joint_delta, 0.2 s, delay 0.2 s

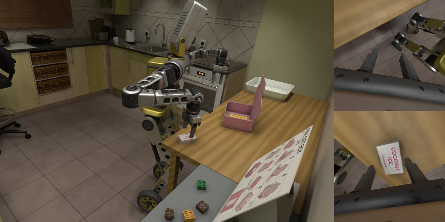R joints 107 107 -108 137 93 -93 -7, 224 -359 58, -9 11 -99, 61 -78 -14, 68. L joints 91 81 -75 134 110 -90 -5, 297 244 150, 0 -26 -97, -87 -48 13, 50. Torso joints 390. Base. Camera 352 -1273 611, -24 87 -44, 95 29 7

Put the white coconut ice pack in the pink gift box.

R463495458494449562495495 B500500500
